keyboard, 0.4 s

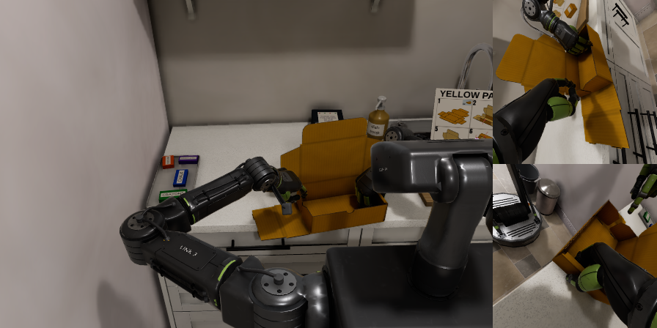R 357 816 944, 21 97 8, -91 23 -35, 3, tips 19 37 124, 24 56 124, 4 54 122, -12 51 120, -27 57 109. L 75 738 886, -14 93 35, -85 7 -52, 0, tips 32 -78 95, 28 -110 121, 5 -40 64, -10 -37 59, -22 -37 54. Base. Camera 1744, -2 56 82, 100 4 0

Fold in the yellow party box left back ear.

R> x3 L> a44 f4 s25 k6 e8 l11
